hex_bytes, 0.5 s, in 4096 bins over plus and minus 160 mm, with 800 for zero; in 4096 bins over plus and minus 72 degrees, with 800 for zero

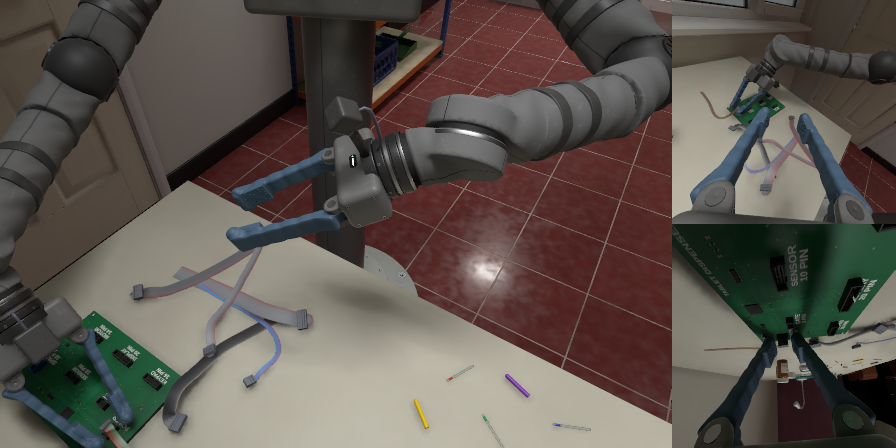R -285 564 216, 50 75 -42, 59 6 81, 24. L -105 361 369, -92 39 -2, -5 -8 100, 44. Camera 593, -1 71 70, 100 1 0

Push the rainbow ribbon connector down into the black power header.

7A07FA795800800800D70800800800800800800A51
